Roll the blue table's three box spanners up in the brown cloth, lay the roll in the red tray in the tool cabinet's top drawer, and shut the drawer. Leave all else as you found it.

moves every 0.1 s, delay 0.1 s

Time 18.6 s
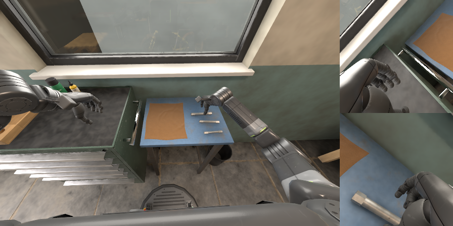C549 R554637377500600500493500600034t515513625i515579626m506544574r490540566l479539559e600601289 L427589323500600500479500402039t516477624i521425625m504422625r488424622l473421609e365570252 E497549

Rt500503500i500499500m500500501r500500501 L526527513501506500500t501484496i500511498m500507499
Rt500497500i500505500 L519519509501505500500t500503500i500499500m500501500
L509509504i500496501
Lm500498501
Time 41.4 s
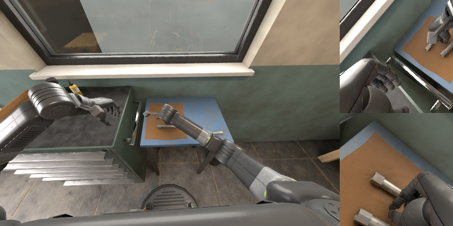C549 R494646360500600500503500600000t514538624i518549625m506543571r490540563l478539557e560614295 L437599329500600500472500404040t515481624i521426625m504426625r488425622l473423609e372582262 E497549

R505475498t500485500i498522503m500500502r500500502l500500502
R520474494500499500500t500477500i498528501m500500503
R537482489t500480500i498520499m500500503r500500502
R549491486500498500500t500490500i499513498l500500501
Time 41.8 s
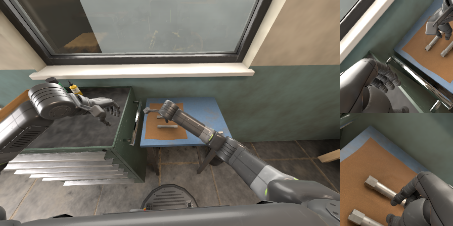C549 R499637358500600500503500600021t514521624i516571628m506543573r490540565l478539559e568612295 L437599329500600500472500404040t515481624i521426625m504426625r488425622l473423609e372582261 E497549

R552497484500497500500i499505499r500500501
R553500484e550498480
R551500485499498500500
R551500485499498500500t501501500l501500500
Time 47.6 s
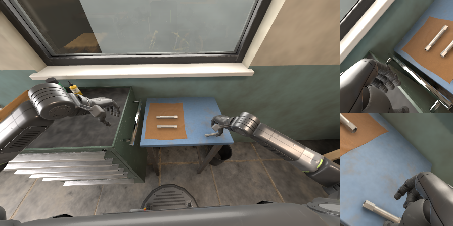C549 R563637338500600500486500599028t515517624i515576625m506544574r490540566l478539560e624592260 L437599329500600500472500404040t515481624i521426625m504426625r488425622l473423609e371582262 E497549

R501514496500497500500t500505500i500495500
R501518496500498500500t500504500i500495500
R500517497t500503500i500495500
R500513499500499500500t500503500i500495500
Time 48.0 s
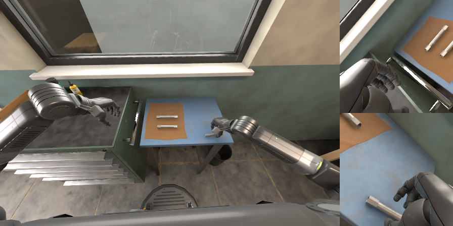C549 R563642337500600500483500599020t515522624i515571625m506544574r490540566l479539560e624592258 L437599329500600500472500404040t515481624i521426625m504426625r488425622l473423609e371582262 E497549

R500509500t500504500i500495500
Rt500504500i500495500
R500501500t500504500i500495500
Rt500504500i500494500
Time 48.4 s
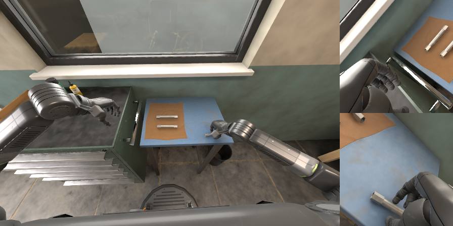C549 R563647337500600500482500598012t515527624i515564626m506544574r490540566l479539560e624594257 L437599329500600500472500404040t515481624i521426625m504426625r488425622l473423609e371582262 E497549

Rt500504500i501494500
Rt500504500i501494500
Rt500504500i501494500
Rt500504500i501494500
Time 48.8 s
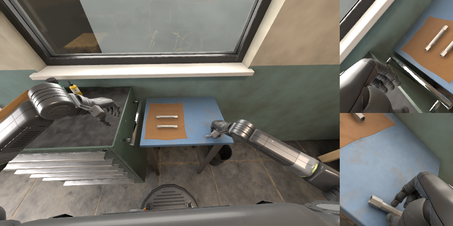C549 R563647337500600500482500598005t515531624i516558626m506544574r490540566l479539560e624594257 L437599329500600500472500404040t515481624i521426625m504426625r488425622l473423609e371582262 E497549

Rt499500500i500497499
Rt500506498i501492497m500500499r500500499l500500499
Rt501513496i502486494m500500497r500500497l500500498
R500498500t503520493i503486493l501500497
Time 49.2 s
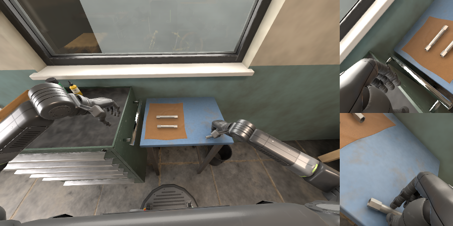C549 R563647337500600500482500598002t515531625i517552626m506544574r490540566l479539559e624594257 L437599329500600500472500404040t515481624i521426625m504426625r488425622l473423609e371582262 E497549

R500492500m500500497r500500497
R497485500t502515496i501492496m500500497r500500497l501500497
R485477505500501500500t501508498i500493497m500500497
R471473510500503500500t501508498i500491497m500500497r500500497l500500498
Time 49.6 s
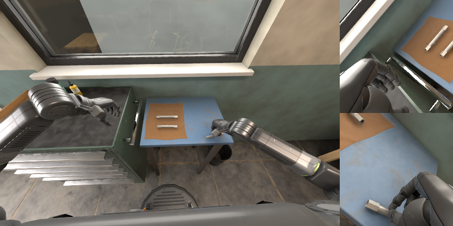C549 R562642337500600500483500599000t515539623i518549624m506544569r491540562l480539555e623594260 L437599329500600500472500404040t515481624i521426625m504426625r488425622l473423609e371582262 E497549

R459482514500504500500t500500501i499502501m500500506r499500505l499500505
R469492510t501501501
R487499504t501502501m500500505l500500504
Rt501504500
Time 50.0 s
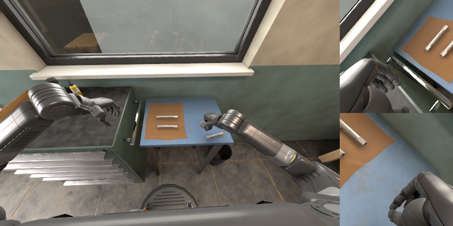C549 R550636341500600500487500599000t514538624i517551625m506543574r490540566l478539559e614602268 L437599329500600500472500404040t515481624i521426625m504426625r488425622l473423609e372582261 E497549

Rt501504500i500499500
Rt501504499i501496499
Rt501504498i501494498m500500497r500500497l500501498
Rr500500498l501500498
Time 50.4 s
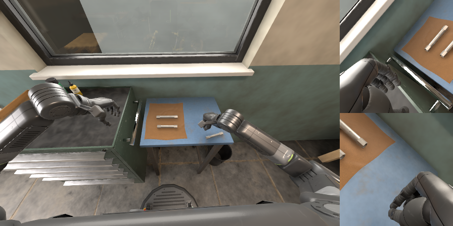C549 R549636342500600500487500599000t514540624i517552626m506543574r490540566l479539560e614602269 L437599329500600500472500404040t515481624i521426625m504426625r488425622l473423609e371582262 E497549

R505500497500499500500t501501500i500499500r500500498
R513500493500497500500t501490501i499512502m500500501r500500501l501500500
R522500489500494500500t500480500i498521501m500500503r500500502l500500502
R528500486500493500500t500479500i498522500
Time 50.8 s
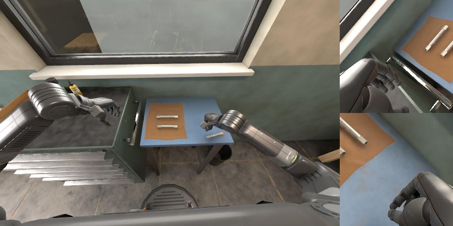C549 R552636340500600500485500599000t515538624i516554626m506543572r490540564l479539558e617600266 L437599329500600500472500404040t515481624i521426625m504426625r488425622l473423609e372582261 E497549

R526501486500494500500i499518499
R520500489500495500500i500508498
R512500493500497500500
hold
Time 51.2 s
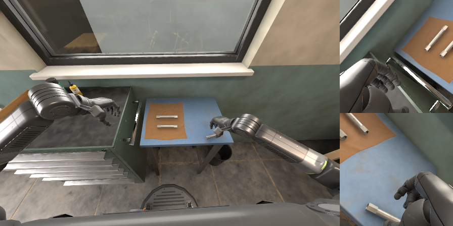C549 R562637335500600500476500597028t515517624i515577626m507543574r490540566l479539560e626589258 L436599329500600500472500404040t515481624i521426625m504426625r488425622l473423609e371582262 E497549

hold
hold
R501508501500498500500t500502500
R502516501500496501500t500506500i500496500
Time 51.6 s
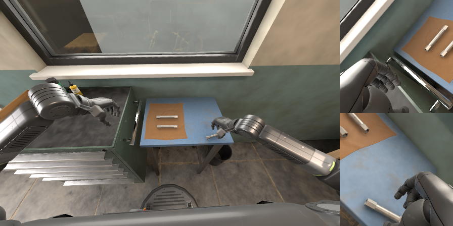C549 R563637334500600500475500597028t515517624i515577625m506543574r490540566l479539560e627588257 L437599329500600500472500404040t515481624i521426625m504426625r488425622l473423609e371582262 E497549

R501519500
R500517500t500505500i500496500
R500513500t500504500i500496500
R500509500t500504500i500496500
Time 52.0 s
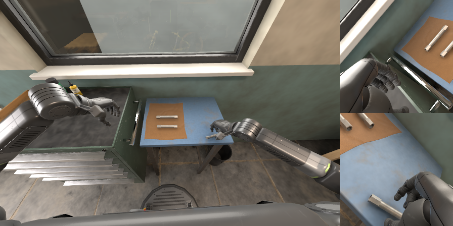C549 R563644335499600500472500596021t515522624i515573625m507543574r490540566l479539560e626590256 L437599329500600500472500404040t515481624i521426625m504426625r488425622l473423609e371582262 E497549

R500504500t500504500i500496500
R500501500500499500500t500504500i500496500
Rt500505500i500496500
Rt500505500i500496500
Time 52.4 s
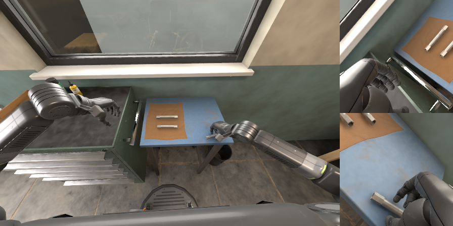C549 R564647335499600500471500596013t515527625i515568625m507543574r490540566l479539560e626591255 L437599329500600500472500404040t515481624i521426625m504426625r488425622l473423609e371582262 E497549

Rt500504500i500496500
Rt500505500i500496500
Rt500505500i500496500
Rt500505500i500495500
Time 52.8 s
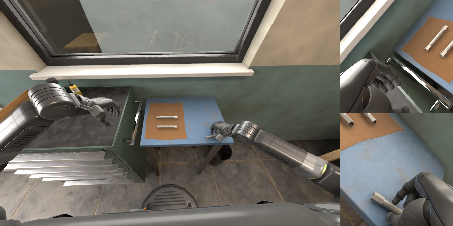C549 R564647335499600500471500596004t515534625i515563625m507543574r490540566l479539560e626590255 L437599329500600500472500404040t515481624i521426625m504426625r488425622l473423609e371582262 E497549

Rt500505500i501495500
Rt500505500
Rt500504498i500496498
Rt501510496i501489496m500500497r500501498l500500498
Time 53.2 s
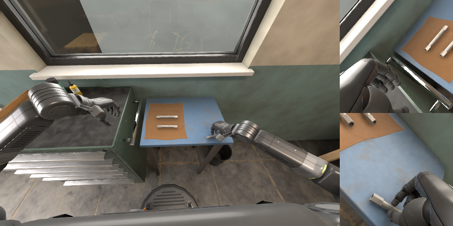C549 R564646335499600500471500596000t515537625i516560626m507543574r490540566l479539560e626590255 L437599329500600500472500404040t515481624i521426625m504426625r488425622l473423609e371582262 E497549

Rt502516494i503484494r500500497l501500497
Rt501512496i502488496m500500497r500500497
Rt500504498i500497499m500500497r500500497l501501497
Rm500500497r500500497
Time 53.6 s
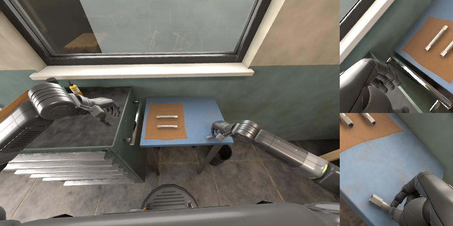C549 R564646335499600500471499596000t515543623i516555624m507544571r490540563l479539556e626590256 L437599329500600500472500404040t515481624i521426625m504426625r488425622l473423609e372582262 E497549

Rr500501498
hold
Rt500495501i499503500m500500501r500501501l500500501
R500500499t500484503i499514502m500500502r500500502l500500502
R500491499t500476502i499520501r500499505l500500503
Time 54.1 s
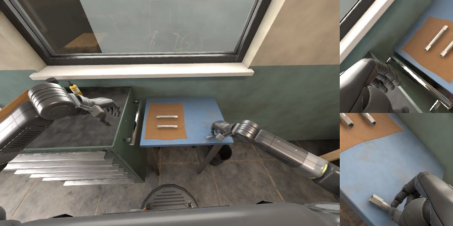C549 R564646335499600500471500596000t515537623i516559624m507544570r490541562l479540556e626590255 L437599329500600500472500404040t515481624i521426625m504426625r488425622l473423609e372582262 E497549

R500481500t500480501i499518501m500500502r500499503
R501478500500501499500t500489500i500509500m500500502r500500502l500500502
R500481500i500503500m500500503r500500501
R500488500l500499501
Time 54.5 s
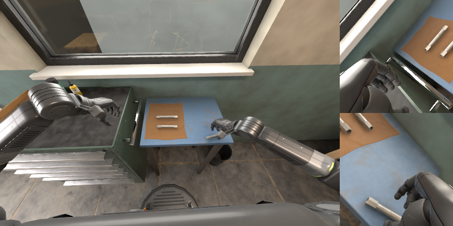C549 R564638335500600500472500596027t515517625i515576625m507544573r490540565l479540559e627587256 L437599329500600500472500404040t515481624i521426625m504426625r488425622l473423609e371582262 E497549

hold
hold
hold
R500508499500499500500t500506500i500495500
R501515498
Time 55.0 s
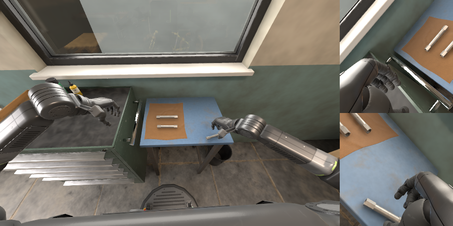C549 R564637334500600500472500596028t515517625i515576625m507544574r490540566l478539559e628587256 L437599329500600500472500404040t515481624i521426625m504426625r488425622l473423609e371582262 E497549

R501519498500499500500t500505500i500496500
R500516499t500505500i500496500
R500513499t500505500i500496500
R499508500t500505500i500496500
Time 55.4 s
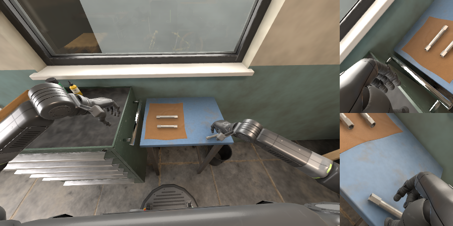C549 R564645334500600500470500595017t515524625i515570625m507544574r490540566l478539559e627589255 L437599329500600500472500404040t515481624i521426625m504426625r488425622l473423609e371582262 E497549

R500504500t500505500i500496500
R500501500t500505500i500496500
Rt500505500i500496500
Rt500505500i500495500
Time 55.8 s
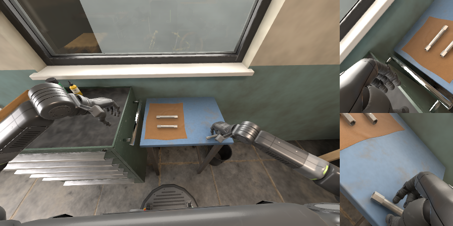C549 R564647334500600500470500595009t515531625i516565625m507544574r490540566l478539559e626590255 L437599329500600500472500404040t515481624i521426625m504426625r488425622l473423609e371582262 E497549

Rt500505500i500495500
Rt499505500i500495500
Rt500505500i501495500
Ri500499500
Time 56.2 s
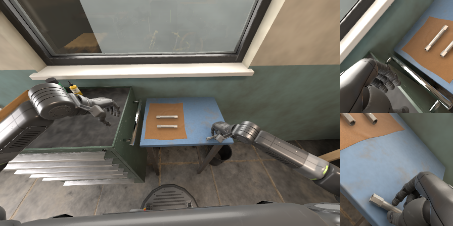C549 R564647334500600500470500595001t515536625i515560626m507544574r490540566l478539559e626590255 L437599329500600500472500404040t515481624i521426625m504426625r488425622l473423609e371582262 E497549

Rt501507498i501493498
Rt501513495i502487495m500500497r500500497l501500498
R500499500t502517493i503482493
R500493500m500500497r500500497l501501497
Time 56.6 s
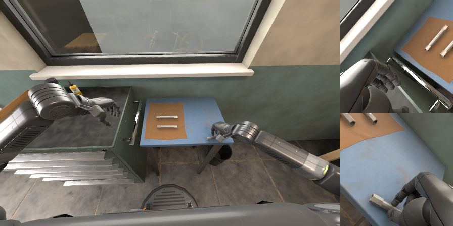C549 R564646334500600500470500595000t515540624i516557625m507544571r490540564l479539558e626590255 L437599329500600500472500404040t515481624i521426625m504426625r488425622l473423609e371582262 E497549

R498486500t502512496i502489497m500500497r500500497
R488478505500501500500t501506498i501495498m500500497r500500497l500500498
R476472510500503500500t501507498i501493498m500500497r500500497l500500498
R466480513500505500500t500500501i500500501m499500506r500500505l500499504
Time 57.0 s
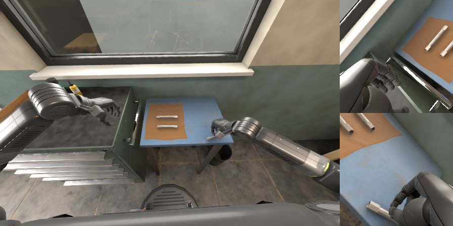C549 R561640335500600500471500596000t515543623i517553624m507544568r490540561l479540555e626590257 L436599329500600500472500404040t515481624i521426625m504426625r488425622l473423609e371582262 E497549

R473492509
R489499504t500501501i500498501
Rt500499500i500497500m500500501
Rt501508497i501491497m500500499r500501499l500500499
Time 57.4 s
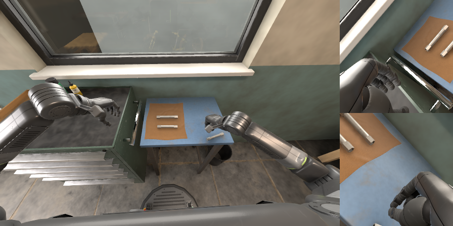C549 R553636338500600500475500597000t515541625i516554626m506544574r490540566l479539559e619598264 L437599329500600500472500404040t515481624i521426625m504426625r488425622l473423609e372582261 E497549

Rt501515495i502486494m500500497r500500498l500500498
R508500496500499500500t501509497i501493497
R520500490500497500500t501493500i500508500m501500500l501500500
R527501487500496500500t501478501i499521501m500500502r500500501l500500502
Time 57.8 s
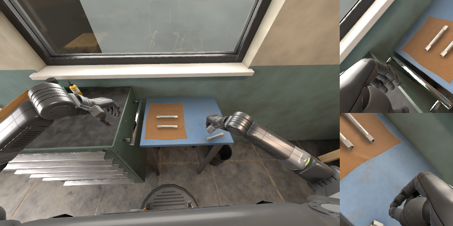C549 R557636336500600500473500596000t515542624i516554625m506544572r490540564l479539558e623594261 L437599329500600500472500404040t515481624i521426625m504426625r488425622l473423609e372582261 E497549

R526501487500496500500t500476501i499523501m500500502r500500502
R518500491t500482500i499516500
hold
hold
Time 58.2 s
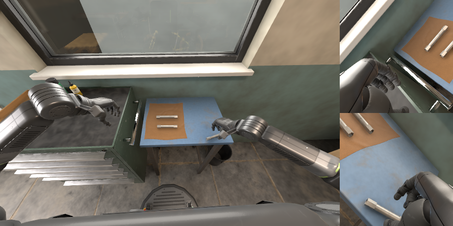C549 R564637333500600500470500595026t515519625i515576626m506544574r490540566l478539560e628586256 L436599329500600500472500404040t515481624i521426625m504426625r488425622l473423609e371582262 E497549

Rt500499500
R500500500
hold
R501502500500499500500t500505500i500496500
R501509500500498500500t500506500i500494500
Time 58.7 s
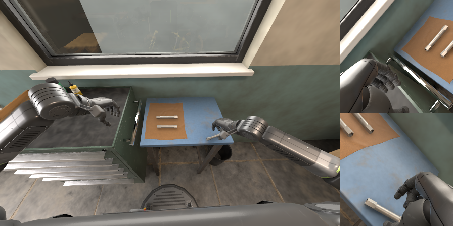C549 R564637333500600500470500595028t515517625i515576626m506544574r490540566l478539560e628585255 L437599329500600500472500404040t515481624i521426625m504426625r488425622l473423609e371582262 E497549

R501516500500498500500
R500519501500498500500t500505500i500494500
R500517501t500505500i500494500
R500513500t500505500i500494500
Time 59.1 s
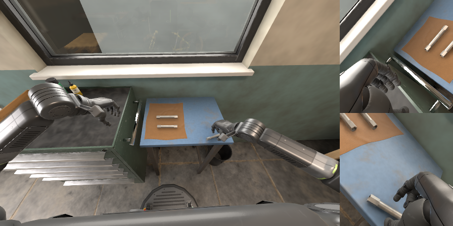C549 R564644333500600500467500594017t515524625i515569626m506544574r490540566l478539560e627588254 L437599329500600500472500404040t515481624i521426625m504426625r488425622l473423609e371582262 E497549

R500508500t500505500i500494500
R500503500t500505500i500494500
Rt499505500i500494500
Rt499505500i500493500
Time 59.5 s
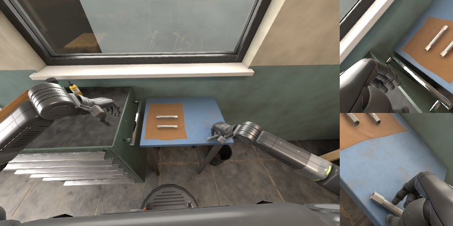C549 R564647333500600500467500594008t516530625i516562626m506544574r490540566l478539560e627589254 L437599329500600500472500404040t515481624i521426625m504426625r488425622l473423609e371582262 E497549

Rt500505500i501493500
Rt500505500i501493500
Rt501503499i501495498
Rt501509497i502489496m500500499r500501499l500500499
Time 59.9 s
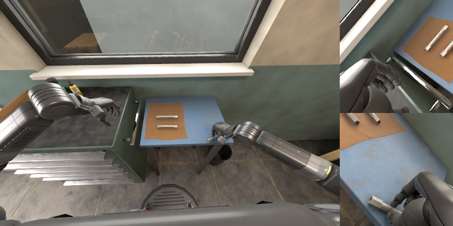C549 R564646333500600500467500594001t515534625i516557627m506544574r490540566l478539560e627589254 L437599329500600500472500404040t515481624i521426625m504426625r488425622l473423609e371582262 E497549

Rt502516494i503484493m500500497r500500497l501500497
Rt502519493i503483493
Ri503482493m500500497r500500497l501501497
R500498500t502515495i502485494m500500497r500500497l501501497
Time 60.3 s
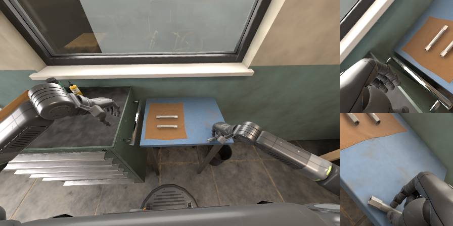C549 R564646333500600500467500594000t515535624i517555626m506544571r491540564l479539557e627589254 L437599329500600500472500404040t515481624i521426625m504426625r488425622l473423609e371582262 E497549

R500495499t501505499i499495498m500500497
R496487501t501502500i498498499m500500497r499501498l500501498
R486476506500502500500t501496502i498504502m500500501r499501501l499500501
R474473510500504500500t501502501i499501501m500500507r500500506l500499505
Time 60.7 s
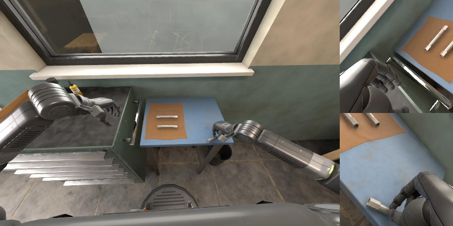C549 R564643333500600500467500594000t514539623i517550624m506544568r490540560l479540554e627588254 L437599329500600500472500404040t515481624i521426625m504426625r488425622l473423609e371582262 E497549

R466483513500505500500l500499505
R476494509t500505500m500500504
Rt501505498i501494498r499500500
R500500500t501511496i502487496m500500497r500500497l500500498
